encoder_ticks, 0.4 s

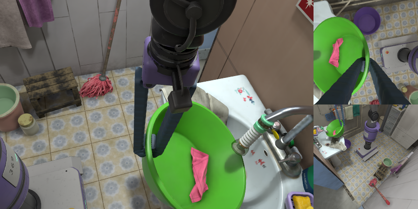R joints 18 11 116 0 54 -91, 518 -161 1018, -3 1 -100, -95 30 3, 2. Torso joints 85. Camera 404 -392 1580, 25 50 -83, 95 -30 10
2255,2175,3367,2046,2667,1018,2,85

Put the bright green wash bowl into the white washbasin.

2251,2213,3377,2043,2573,1025,0,85
